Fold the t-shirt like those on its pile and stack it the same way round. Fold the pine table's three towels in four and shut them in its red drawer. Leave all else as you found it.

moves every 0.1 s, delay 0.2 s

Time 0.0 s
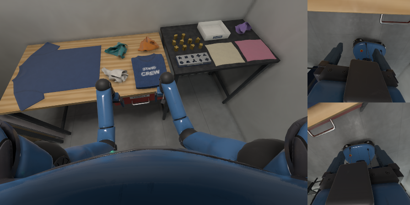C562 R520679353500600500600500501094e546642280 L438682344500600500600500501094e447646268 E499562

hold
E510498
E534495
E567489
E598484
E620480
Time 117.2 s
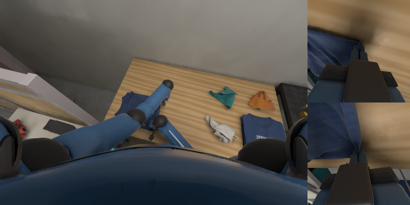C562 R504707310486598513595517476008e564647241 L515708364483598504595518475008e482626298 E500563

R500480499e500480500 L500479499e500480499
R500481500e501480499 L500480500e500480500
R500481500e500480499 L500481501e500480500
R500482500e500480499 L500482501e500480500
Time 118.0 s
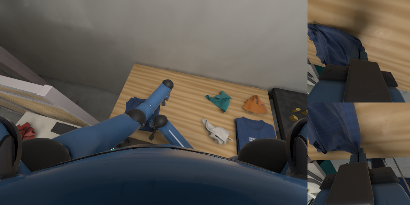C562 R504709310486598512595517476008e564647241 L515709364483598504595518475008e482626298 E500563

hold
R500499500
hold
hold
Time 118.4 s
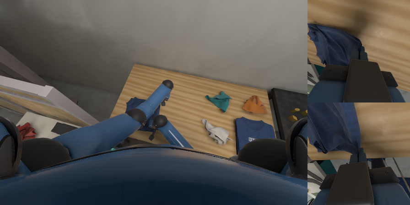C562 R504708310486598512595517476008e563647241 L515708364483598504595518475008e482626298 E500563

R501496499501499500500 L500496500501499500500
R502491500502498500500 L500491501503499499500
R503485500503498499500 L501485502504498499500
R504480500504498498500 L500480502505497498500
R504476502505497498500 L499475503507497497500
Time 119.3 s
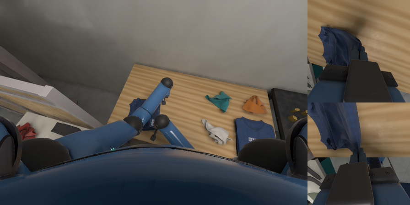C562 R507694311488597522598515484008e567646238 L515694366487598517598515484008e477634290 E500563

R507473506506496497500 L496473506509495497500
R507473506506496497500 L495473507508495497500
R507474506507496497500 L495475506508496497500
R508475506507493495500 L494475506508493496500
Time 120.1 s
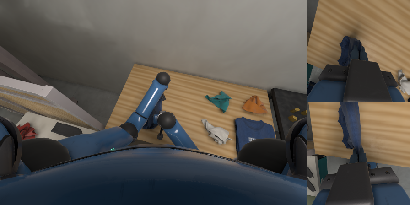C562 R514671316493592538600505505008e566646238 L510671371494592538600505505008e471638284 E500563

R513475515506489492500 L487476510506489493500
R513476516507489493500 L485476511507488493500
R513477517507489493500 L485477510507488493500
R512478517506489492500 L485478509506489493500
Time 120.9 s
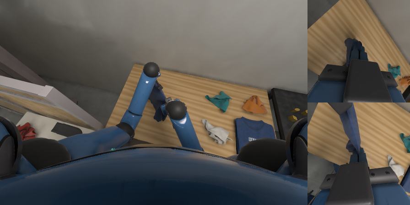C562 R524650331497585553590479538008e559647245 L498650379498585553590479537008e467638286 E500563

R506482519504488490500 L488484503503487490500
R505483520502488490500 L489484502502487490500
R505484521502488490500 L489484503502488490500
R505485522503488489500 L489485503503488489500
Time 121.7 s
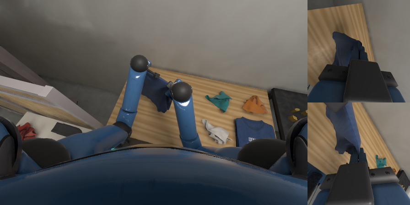C562 R530636350500580561560451563007e551646265 L487636383501579561560451563008e464637288 E500563

R504486526503487489500 L490487501502488490500
R503487526503488489500 L490488500502487489500
R502488527502488490500 L490488500502487489500
R501488528503488490500 L490489499502488490500
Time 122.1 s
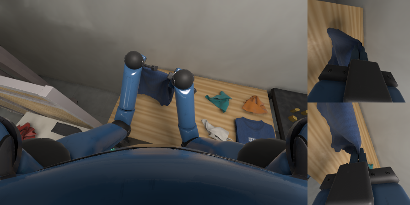C562 R531629362501577563538441571007e548643276 L483630383501577563538441571008e463637290 E500563

R501488528503488490500 L491489499502488490500
R501490526502489490500 L492491499502488490500
R500492524502490491500 L493492499502490492500
R500494519502492494500 L494495498502492494500
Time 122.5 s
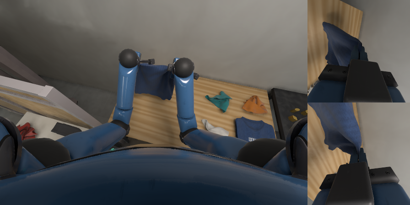C562 R532625374501575566515435575007e546639286 L479625383501575566514435574008e461637290 E500563

R500496512502495496500 L496496498501495495500
R499497506501497497500 L498497498500497497500
hold
hold
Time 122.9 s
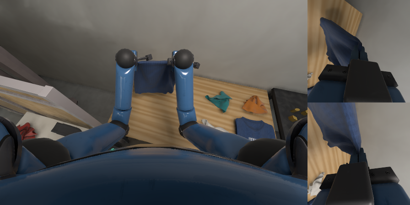C562 R532623382501574567501433574007e546637290 L476623383501574567500433574008e461637290 E500563

hold
hold
hold
hold
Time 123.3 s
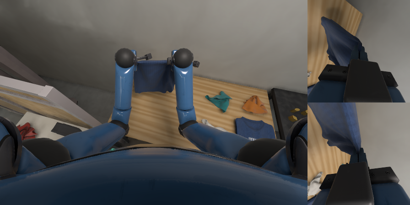C562 R532623382501574567500433574007e546637290 L476623383501574567500433574008e461637290 E500563

hold
hold
hold
hold
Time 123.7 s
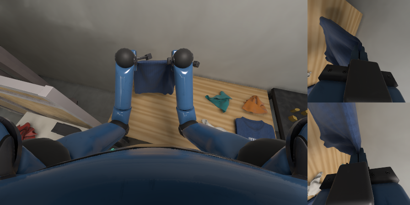C562 R532623382501574567500433574007e546637290 L476623383501574567500433574008e461637290 E500563

hold
hold
hold
hold
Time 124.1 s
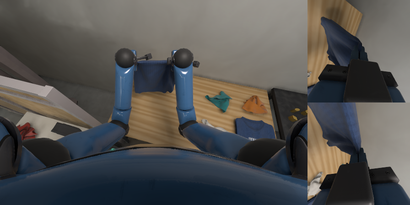C562 R532623382501574567500433574007e546637290 L476623383501574567500433574008e461637290 E500563

hold
hold
hold
hold
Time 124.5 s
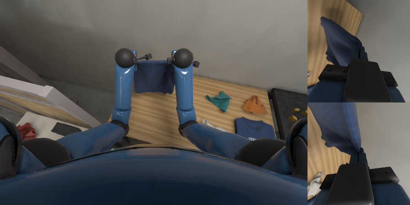C562 R532623382501574567500433574007e546637290 L476623383501574567500433574008e461637290 E500563

hold
hold
hold
hold
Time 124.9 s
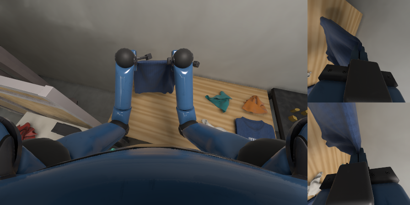C562 R532623382501574567500433574007e546637290 L476623383501574567500433574008e461637290 E500563

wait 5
B499498500
B498494499
B497489498
R503499499 B495486497
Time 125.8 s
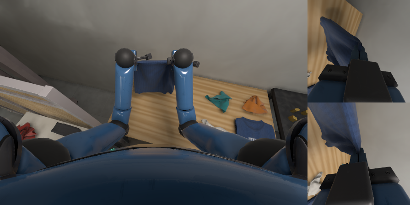C562 R532623382501574567500433574007e547637289 L477623383501574567500433574008e462637290 E500563

B493482496
B492478495
B492475495
B491473495
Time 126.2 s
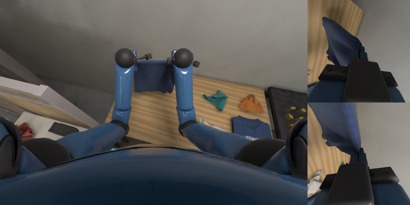C562 R532623382501574567500433574007e548637289 L477623383501574567500433574008e463637290 E500563

B489469494
B488465493
B487462492
B486461492
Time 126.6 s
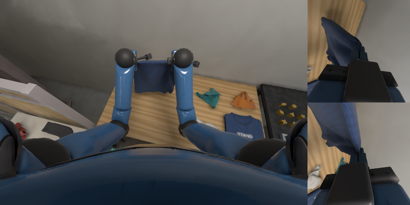C562 R532623382501574567500433574007e549637289 L477623382501574567500433574008e464637289 E500563

L502499499 B485458492
B484455491
B484453491
B483452490
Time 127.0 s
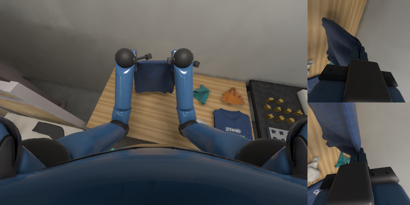C562 R532623382501574567500433574007e549637289 L476623383501574567500433574008e464637289 E500563

B483451490
B482450490
B482449490
B482448489
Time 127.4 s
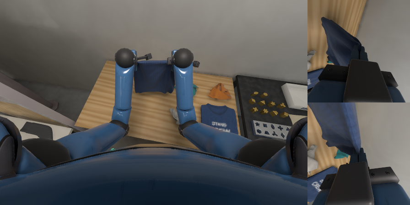C562 R532623382501574567500433574007e549637288 L476623383501574567500433574008e464637289 E500563

B482447489
B481447489
B481448490
B482449490
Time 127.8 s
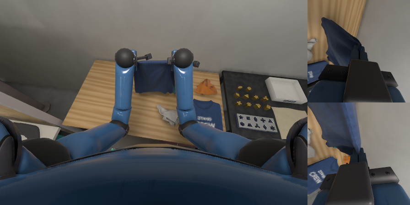C562 R532623382501574567500433574007e546637290 L476623383501574567500433574008e461637290 E500563

B483449490
B483450490
B483452490
R500500500 B483453490
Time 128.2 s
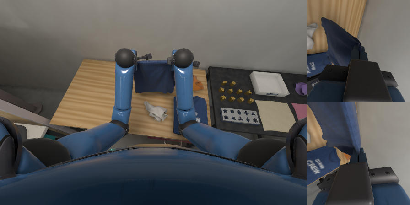C562 R532622382501574567500433574007e549637289 L476623383501574567500433574008e464637290 E500563

B484455491
B485457492
B486460492
B487463492
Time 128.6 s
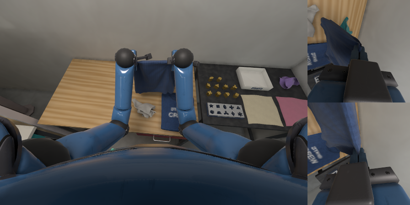C562 R532623382501574567500433574007e545637290 L476623383501574567500433574008e460637290 E500563

B488466493
B489468494
B490471494
B492475495
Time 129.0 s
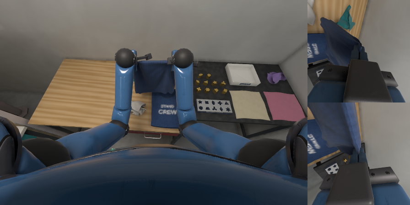C562 R532623382501574567500433574007e547637289 L476623383501574567500433574008e462637290 E500563

B493478496
B494482496
B495486497
B496489498
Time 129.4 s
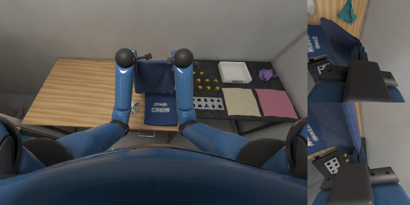C562 R532623382501574567500433574007e546637290 L476623383501574567500433574008e461637290 E500563

B497493499
hold
hold
hold
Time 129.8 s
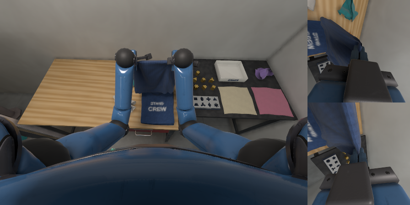C562 R532623382501574567500433574007e545637290 L476623383501574567500433574008e460637290 E500563

hold
hold
hold
hold
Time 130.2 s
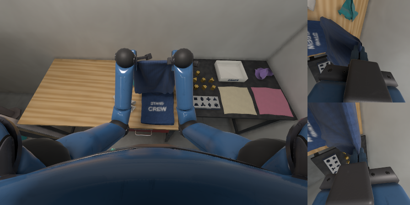C562 R532623382501574567500433574007e546637290 L477623383501574567500433574008e461637290 E500563

hold
hold
hold
hold
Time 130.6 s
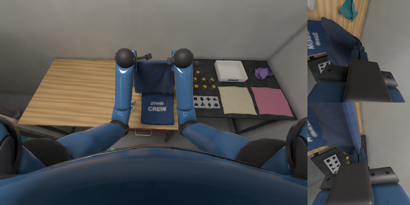C562 R532623382501574567500433574007e546637290 L476623383501574567500433574008e461637290 E500563

hold
hold
hold
hold
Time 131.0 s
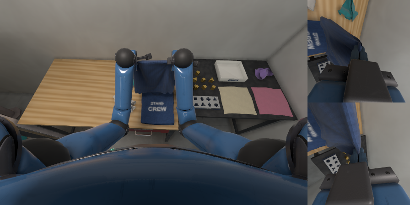C562 R532623382501574567500433574007e546637290 L476623383501574567500433574008e461637290 E500563

hold
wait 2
R501500502 L501500502
R502499505 L502499506
R504499509 L504499510
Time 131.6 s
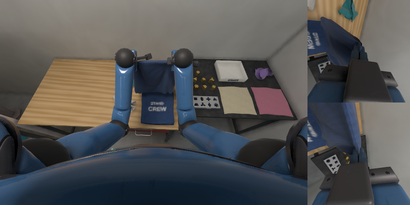C562 R532623383501574567500433574007e546637290 L477623383501574567500433574008e461637291 E500563

R505500513 L505500514
R506500516500501500500 L506500516500501500500
R506500517 L506500518
R506500517 L506500518
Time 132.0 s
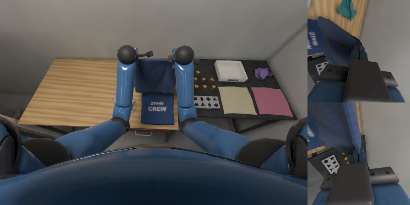C562 R534623389501574567501433574007e546635293 L479623390501574567501433574008e462635294 E500563

R506501516 L506500517
R505501516500501500500 L505500517501501500500
R505500516 L505500517
R505501516 L505501517
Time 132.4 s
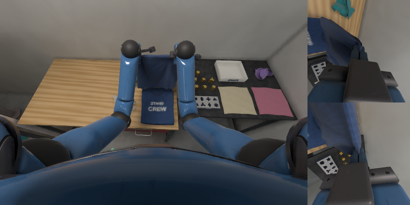C562 R536624396502574567501433574007e547633298 L481624397502574567501433574008e463631299 E500563

R505501516 L505501517500501500500
R504502516501501500500 L504501517
R504502517 L503502516
R504503518 L503503517
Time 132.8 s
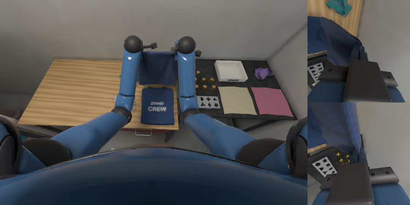C562 R538624403502574567502433574007e548630302 L483625405502574567502433574008e464628304 E500563

R504505518 L504505519
R504508518 L504507519
R503510518 L503509518
R502510515 L502511514
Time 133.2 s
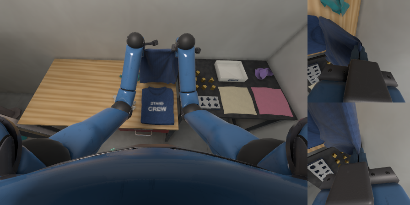C562 R540627412502574567502433574007e549627306 L485627414502574567502433574008e465624308 E500563

R502511509 L501512509
R501513501 L501512501
R500514494 L500513494
R500514489 L500514489
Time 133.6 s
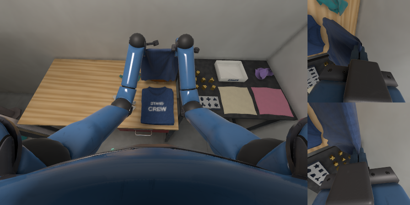C562 R541634416502574567502433574007e549626306 L486634417502574567502433574008e465623309 E500563

R500514487 L500515487
R499515486 L500515486
R499513487 L499513486
R500512486 L499512486
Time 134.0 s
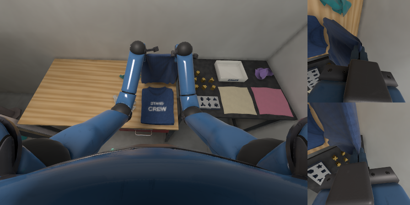C562 R541640411502574567502433574007e550631301 L486640413502574567502433574008e464628303 E500563

R500512485 L500512486
R499512485 L500512485
R499511484 L499511484
R500511484 L499511484
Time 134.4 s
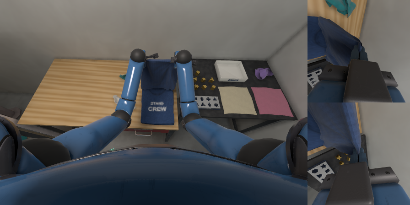C562 R541646405502574567502433574007e550635294 L486646407502574567502433574008e463633297 E500563

R500511484 L499511484
R499511485 L500511485
R499512486 L500512485
R500513486 L500512485
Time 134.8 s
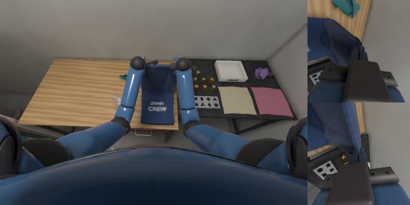C562 R540651397502574567502433574007e551639286 L485651399502574567502433574008e462637290 E500563

R500513485 L500512486
R500512485 L499513486
R500512486 L499512485
R500512486 L500512486
